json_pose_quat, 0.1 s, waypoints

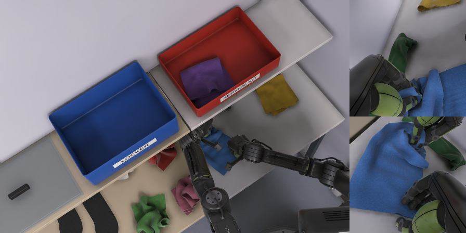R 504 -60 22, -14 0 -99, 99 -2 -14, 21, tips 15 29 124, 21 65 125, 4 65 125, -12 65 121, -28 67 109. L 652 -18 39, 3 -6 -100, -56 82 -7, 0, tips 16 -38 124, 22 -53 126, 4 -51 126, -13 -47 121, -28 -49 110. Base. Camera 51 321 1932, 36 -13 -92, -55 -83 -10
{"right": {"position": [0.504, -0.060, 0.022], "rotation": [0.047, -0.712, -0.699, 0.049], "gripper": 0.021, "thumb": [0.015, 0.029, 0.124], "index": [0.021, 0.065, 0.125], "middle": [0.004, 0.065, 0.125], "ring": [-0.012, 0.065, 0.121], "little": [-0.028, 0.067, 0.109]}, "left": {"position": [0.652, -0.018, 0.039], "rotation": [0.008, -0.295, 0.955, -0.033], "gripper": 0.000, "thumb": [0.016, -0.038, 0.124], "index": [0.022, -0.053, 0.126], "middle": [0.004, -0.051, 0.126], "ring": [-0.013, -0.047, 0.121], "little": [-0.028, -0.049, 0.110]}, "base": [0.000, 0.000, 0.000]}

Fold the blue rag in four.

{"right": {"position": [0.504, -0.059, 0.021], "ring": [-0.012, 0.065, 0.122], "little": [-0.028, 0.068, 0.109]}, "left": {"rotation": [0.012, -0.292, 0.956, -0.031], "thumb": [0.019, -0.069, 0.109], "index": [0.019, -0.033, 0.117], "middle": [0.005, -0.042, 0.120], "ring": [-0.013, -0.048, 0.122]}, "base": [-0.001, 0.000, 0.000]}
